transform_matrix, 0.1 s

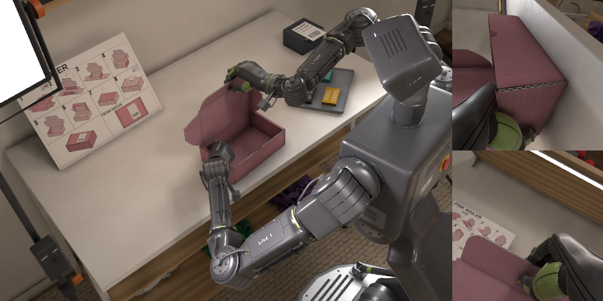R 564 -11 1053, 72 14 -68, 69 -5 72, 0, tips 16 40 123, 21 52 124, 4 51 125, -12 52 121, -28 53 111. L 554 110 827, 73 -1 -68, 1 100 0, 4, tips 12 -35 123, 20 -54 124, 5 -55 123, -12 -57 121, -28 -55 109. Base. Camera -294 837 2017, 51 -48 -72, -74 -67 -9
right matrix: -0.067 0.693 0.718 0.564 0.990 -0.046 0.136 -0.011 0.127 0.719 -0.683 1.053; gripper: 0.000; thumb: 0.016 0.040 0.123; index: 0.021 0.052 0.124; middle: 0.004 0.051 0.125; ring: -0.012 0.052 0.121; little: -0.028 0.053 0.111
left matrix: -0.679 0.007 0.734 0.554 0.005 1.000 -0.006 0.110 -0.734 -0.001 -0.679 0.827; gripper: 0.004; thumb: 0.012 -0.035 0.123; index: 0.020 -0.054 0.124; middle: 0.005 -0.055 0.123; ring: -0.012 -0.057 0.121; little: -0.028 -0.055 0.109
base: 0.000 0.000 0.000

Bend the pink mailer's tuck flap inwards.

right matrix: -0.073 0.517 0.853 0.561 0.993 -0.045 0.112 -0.011 0.096 0.855 -0.510 1.036; thumb: 0.018 0.065 0.112; index: 0.020 0.041 0.119; middle: 0.005 0.043 0.121; ring: -0.012 0.048 0.120; little: -0.026 0.048 0.109
left matrix: -0.690 0.005 0.724 0.553 0.005 1.000 -0.002 0.112 -0.724 0.002 -0.690 0.816; gripper: 0.000; thumb: 0.019 -0.061 0.112; index: 0.020 -0.041 0.119; middle: 0.005 -0.052 0.122; ring: -0.011 -0.054 0.120; little: -0.027 -0.052 0.109
